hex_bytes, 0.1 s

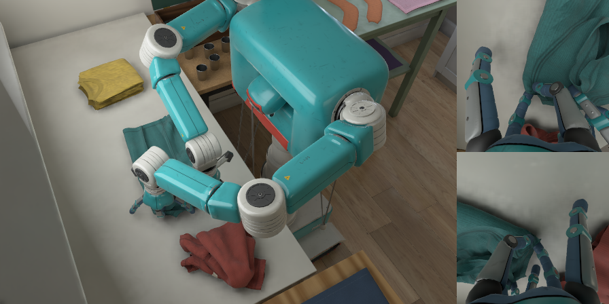R -53 996 615, 0 100 0, 0 0 -100, 1, tips 0 -7 122, 81 0 120, 0 7 123, -78 0 121. L -173 996 567, -1 100 0, -1 0 100, 0, tips 0 8 122, 81 0 119, 0 -5 125, -81 0 119. Base. Camera 1799, 1 79 61, 100 -1 0

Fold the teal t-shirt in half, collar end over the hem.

7F07F27BF800800800FFB80080080080080080080080080080080080080C80B7B9800800800FFF8008008007EC80080D80080080081880080D800800800
